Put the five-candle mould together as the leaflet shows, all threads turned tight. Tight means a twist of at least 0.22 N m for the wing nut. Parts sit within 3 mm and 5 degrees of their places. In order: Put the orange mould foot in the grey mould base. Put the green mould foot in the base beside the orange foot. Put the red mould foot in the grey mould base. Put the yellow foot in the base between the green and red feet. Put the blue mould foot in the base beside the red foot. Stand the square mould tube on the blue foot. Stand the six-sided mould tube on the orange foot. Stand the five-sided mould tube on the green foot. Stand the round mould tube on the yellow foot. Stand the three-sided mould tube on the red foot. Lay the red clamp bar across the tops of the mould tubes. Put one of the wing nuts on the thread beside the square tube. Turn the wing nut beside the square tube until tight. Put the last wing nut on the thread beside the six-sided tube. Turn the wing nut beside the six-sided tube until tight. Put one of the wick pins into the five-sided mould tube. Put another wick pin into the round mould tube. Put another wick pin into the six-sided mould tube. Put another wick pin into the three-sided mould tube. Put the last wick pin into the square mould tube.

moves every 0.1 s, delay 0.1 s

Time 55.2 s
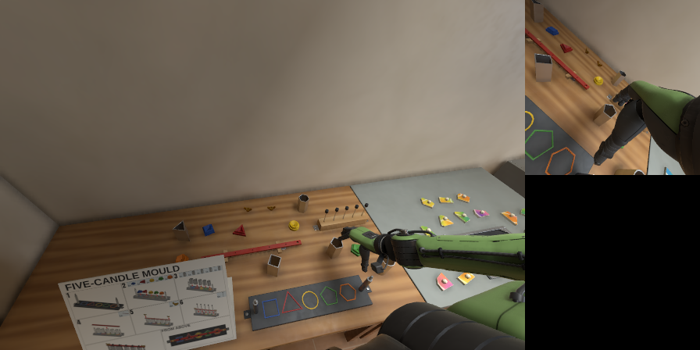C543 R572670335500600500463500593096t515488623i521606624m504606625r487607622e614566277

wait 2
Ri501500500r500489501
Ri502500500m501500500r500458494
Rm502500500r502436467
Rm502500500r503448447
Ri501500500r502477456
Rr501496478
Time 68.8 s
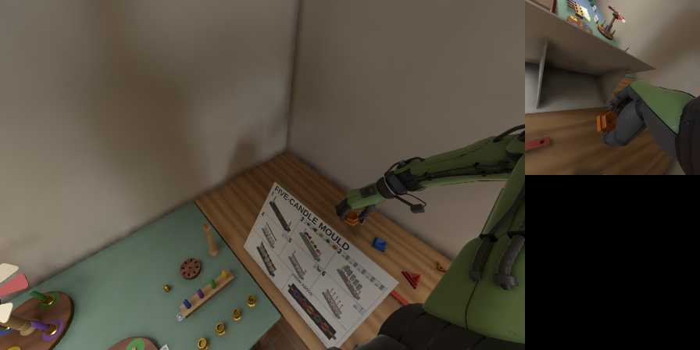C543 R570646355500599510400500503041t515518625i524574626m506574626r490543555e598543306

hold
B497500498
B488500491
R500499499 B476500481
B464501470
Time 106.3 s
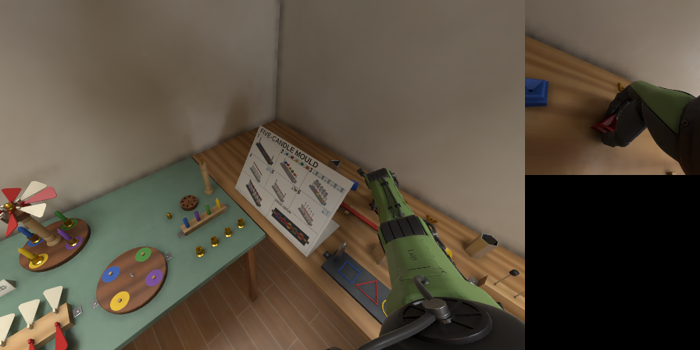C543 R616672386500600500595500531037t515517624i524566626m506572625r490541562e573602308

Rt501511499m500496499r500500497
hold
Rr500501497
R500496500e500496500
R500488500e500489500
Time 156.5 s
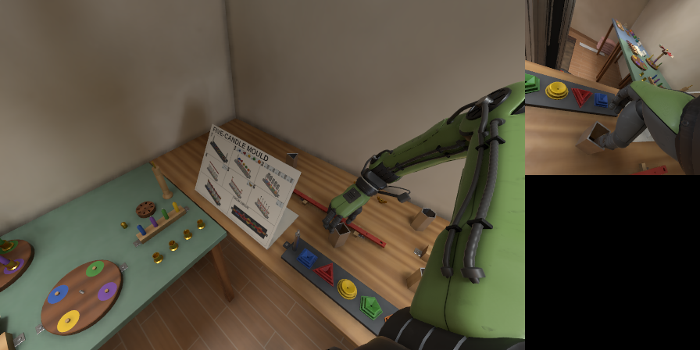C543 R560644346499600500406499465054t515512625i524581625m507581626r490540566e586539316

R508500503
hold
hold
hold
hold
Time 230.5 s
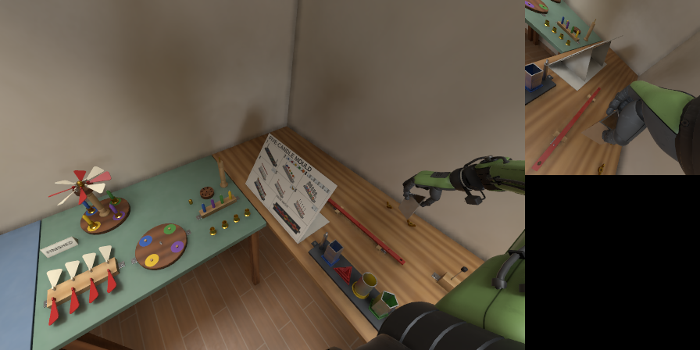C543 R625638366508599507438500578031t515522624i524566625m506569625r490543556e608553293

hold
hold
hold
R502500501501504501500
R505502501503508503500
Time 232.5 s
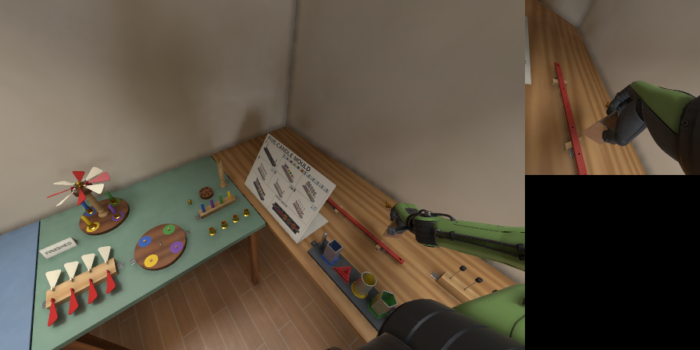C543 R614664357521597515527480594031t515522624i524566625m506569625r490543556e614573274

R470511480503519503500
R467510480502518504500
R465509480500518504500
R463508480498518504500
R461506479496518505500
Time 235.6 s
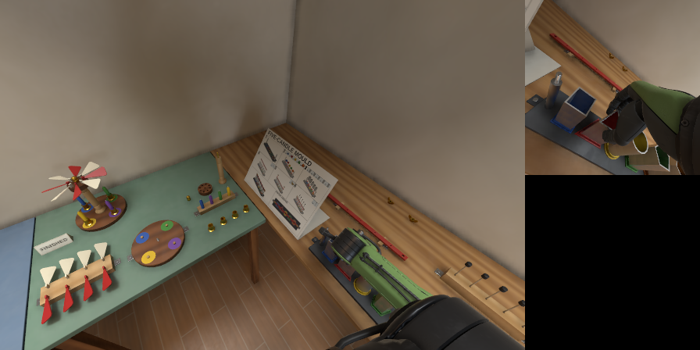C543 R573673332505600494582500557031t515522624i524566625m505569625r490543556e590618257

hold
Rt502513497i499493498m500494498
Rt500503500i500498500m500499500
Rt500499500i500501500m500501500
Rt500498500i500503500m500502500
Rt500497500i499504500m500504500
Rt500495500i499507500m500506500r500500501
Rt500494500i499511500m501509500r500498505
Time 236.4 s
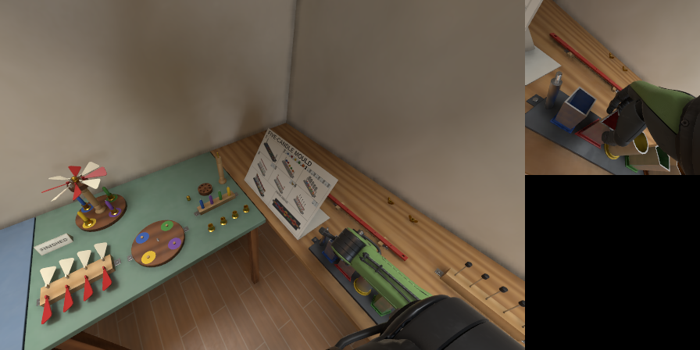C543 R573673332505600494582500557042t514517624i524573626m505574625r490543557e589618257

R500500500t500497500i500508500m501506500r500497506
Ri500504500m501503500r500498507
Rt501501500r500499505
hold
Rr500500502
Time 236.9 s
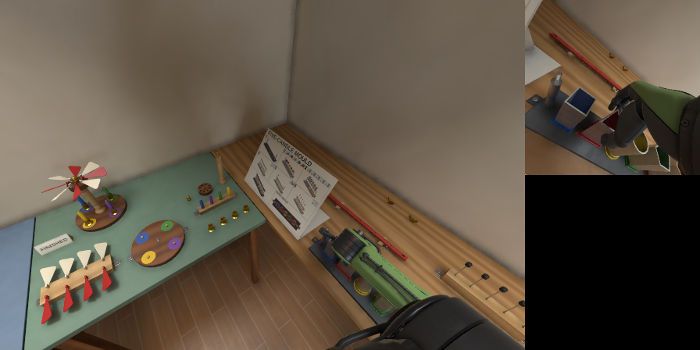C543 R573673332505600494582500557049t515515624i524579626m506579625r490540565e589618257

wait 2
R500499500
R500494500e500494500
R500487500e499486500
R500479500e500479500
R500473500e501476501
R500472500e501475501
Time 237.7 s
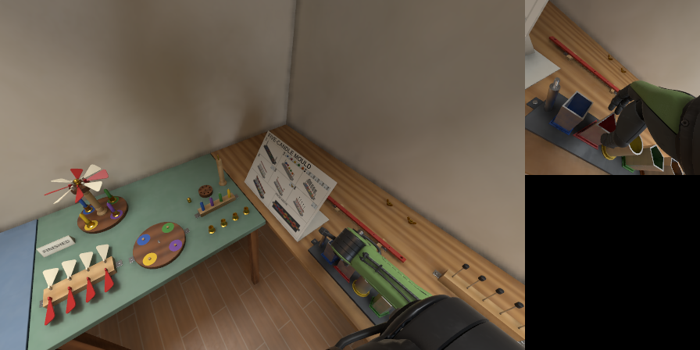C543 R573673332505600494582499557049t515515624i524579626m506579625r490540566e590618258

R500473500e501476500
R500475500e501476500
R500476500e500477500
R500478500e500477499
R500484499e499479498
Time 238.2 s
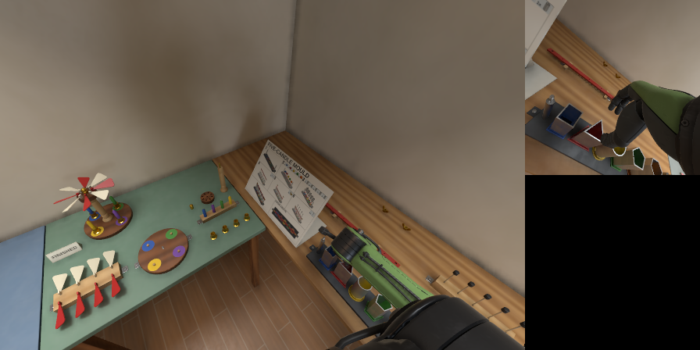C543 R573672332505600494582499557049t515515624i524579626m506579625r490540566e590617258

R500492499e498487499
R500498500
hold
hold
hold
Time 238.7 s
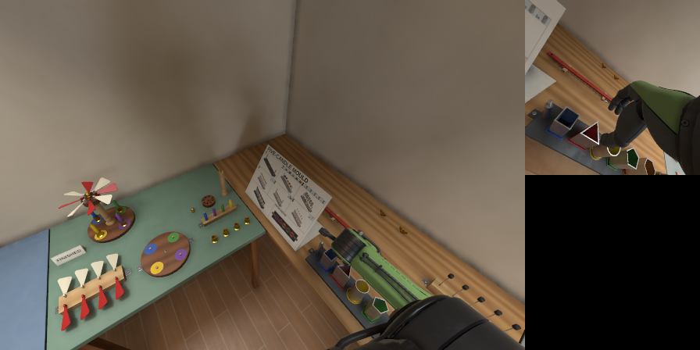C543 R573674332504600494582500557049t515515624i524579626m506579625r490540566e589618257

R504494509501500499500t500502500i500497500m500498500
R508491520502500497500t500505500i500495500m500495500
R515493534502501497500i500494500m500495500
R520499543502501497500t500504500i500495500m500495500
R523503547502500498500t500501500i500499500m500499500
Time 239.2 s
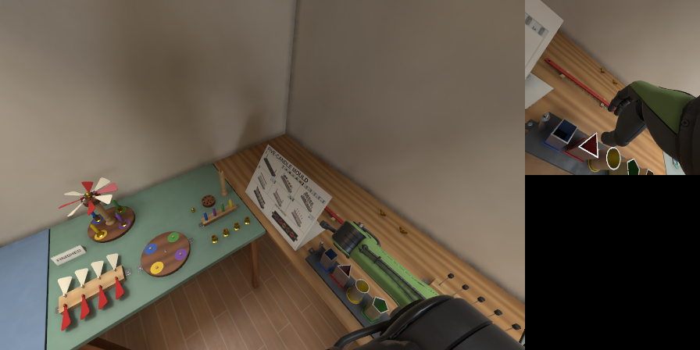C543 R578672345508600496583495556039t515520624i524573626m506574625r490540566e588618266

R525506546502500499500t500506499i499497499m500497499r500500499
R527508545t500502500i500499500m500498500r500500501
R528509544502501500500t500505499i499496499m500497499r500500499
R529512542502500501500t500499500i500501500m500501500r500500501
R529515540502500502500i500501500m500500501
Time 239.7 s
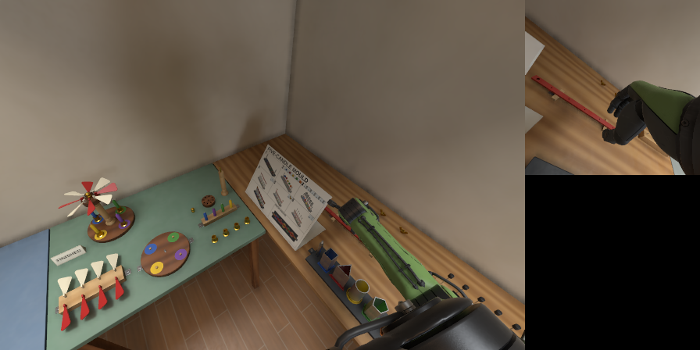C543 R590676366509600498583494555031t515524624i523570625m506571625r490540566e580618282

R526518536501500503500m500501501
R522520530501499504500
R516521521501499504500
R511520513501499503500
R506517506501499503500
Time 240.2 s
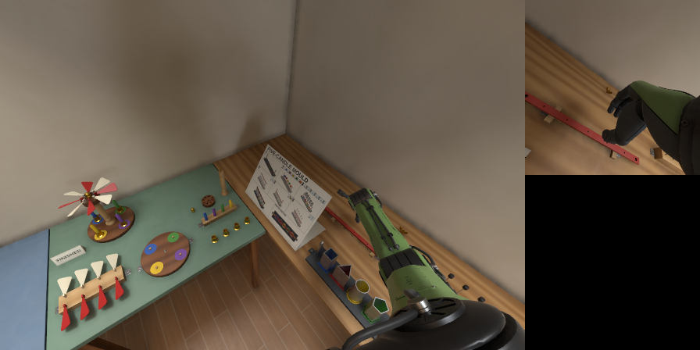C543 R601686381502600499583499556034t515522624i524571625m506572626r490540566e570613299

R503513501501499502500
R502507499
R501502500
R500500500
hold
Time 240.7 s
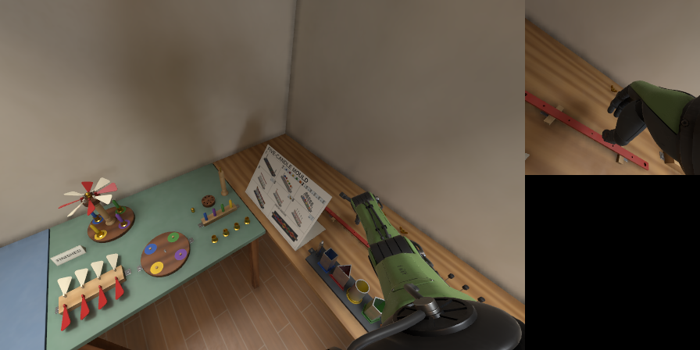C543 R602691383500600500582500557034t515522624i524571625m506572625r490540566e568612302

hold
R500504500e500504499
R500511500e500511500
R500520500e500519500
R500526501e498522502
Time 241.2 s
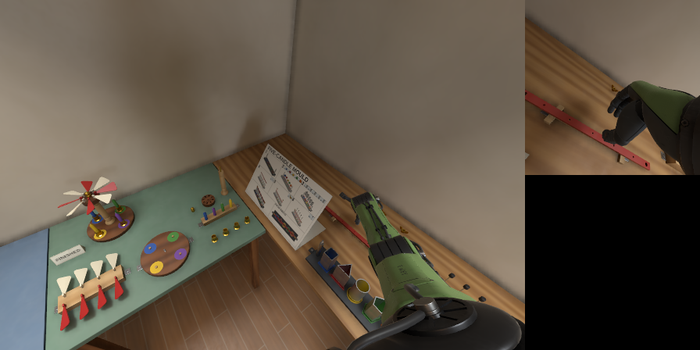C543 R602691382500600500582500557034t515522624i524571625m506572625r490540566e568612302

R499530501e496522504
R499528501e498522503
R499524500e500523500
R500523500e501524499
R500524500e500523500
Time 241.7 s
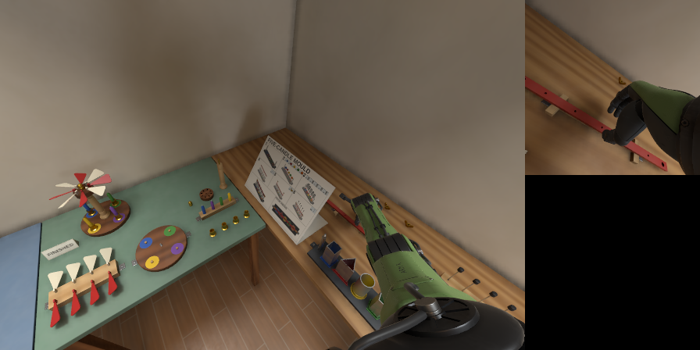C543 R602692382499600500582501557034t515522624i524571625m506572625r490540566e568612302

R500522500e501524499
R499516501e503524496
R500507500
hold
hold
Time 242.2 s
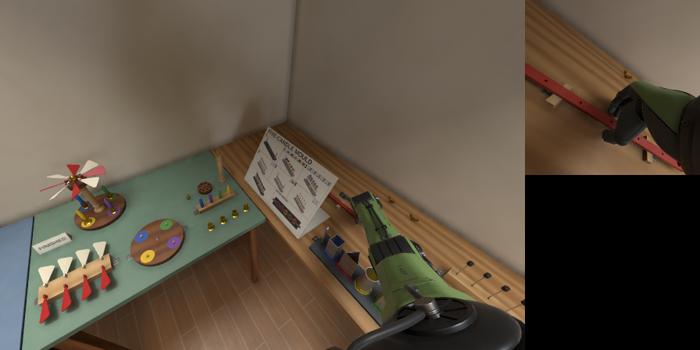C543 R602690383500600500582500557034t515522624i524571625m506572625r490540566e569612301

hold
hold
Rt500502501i500497501m500496500
Rt500504501i500496501m500495500
Ri500495500m500495500
Rt500505500i500493500m500494500
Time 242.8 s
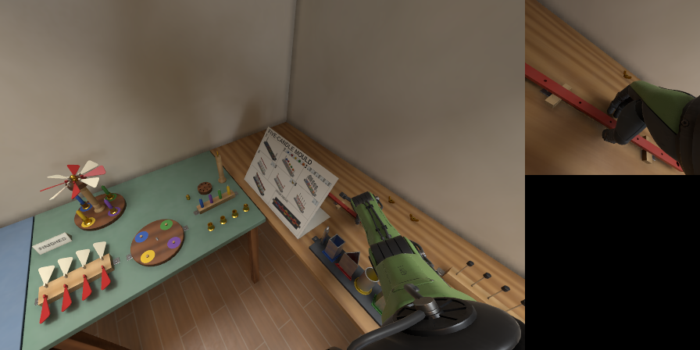C543 R602690382500600500582500557029t515525625i524569626m506568626r490540566e569612301

Rt500506500i500493500m500495500
Rt500506500i500494500m500494500
Rt500505500i500493500m500494500
Rt500506500i500496500m500494500
Rt500510497i499494498m500496498r500500499
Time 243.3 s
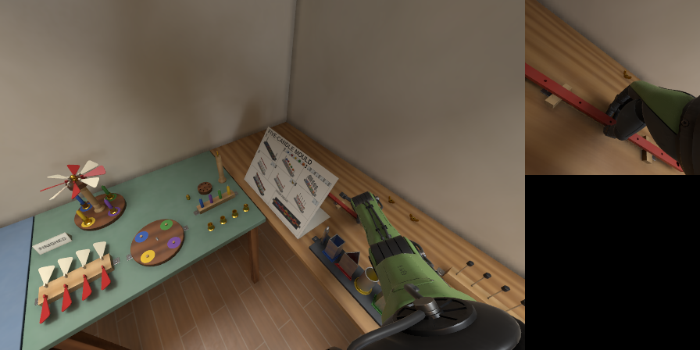C543 R602690383500600500582500557015t515530625i524560627m506560626r490540566e569612301

Rt502521492i498490495m500493495r500500497
R500501500t503531487i497486494m499488493
Rt503529488r500500497
Ri497484494m499487494r500500497
Ri498484494
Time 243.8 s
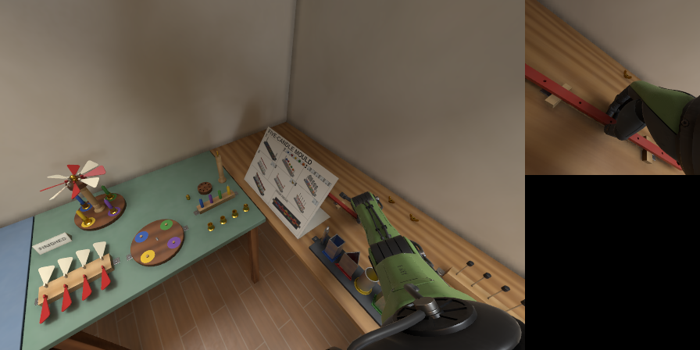C543 R602691383500600500582500557012t515533624i523560626m506560625r490540563e568612301

Rr500500497
Rr500497497
hold
Rr500498499
hold
